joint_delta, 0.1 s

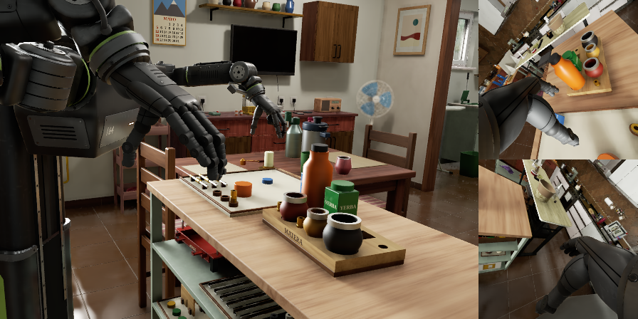R joints 71 115 -56 133 87 -64 36, 354 -423 314, 2 1 -100, 98 -18 2, 81, tips 13 -17 100, 18 95 101, 3 95 102, -10 96 99, -24 93 82. L joints 112 99 -107 118 93 -59 -5, 422 393 234, 0 0 -100, -91 42 0, 81, tips 13 9 104, 20 -88 105, 5 -88 105, -8 -33 55, -18 -33 50. Torso joints 797. Base. Camera 479 -873 426, -11 97 -21, 99 12 4

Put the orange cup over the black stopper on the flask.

Rt500500500i500500499m500501500r500499500l500500500 L508605458461595480240500t500500500i500499500m500499500r499500500l500500499 B500500500
